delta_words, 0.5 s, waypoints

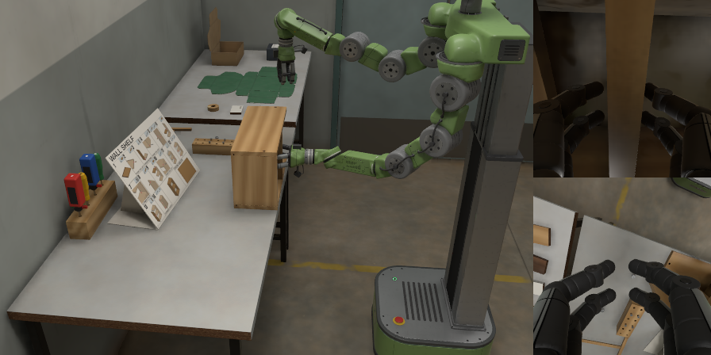R 64 806 2220, 0 100 0, 24 0 -97, 14, tips 19 -15 146, 18 15 147, -18 15 147, -18 -15 146. L -25 970 1852, -99 -1 11, -11 0 -99, 40, tips 18 28 147, 18 -28 147, -18 -28 147, -18 28 147. Base. Camera 1087, -1 50 87, 100 2 0

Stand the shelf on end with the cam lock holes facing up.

R right 0 open 1t500500501i500501500m500500500r500500500 L left 10 away 1 tipaway 0 close 7t500495500i500505500m500505500r500495500 B500500500
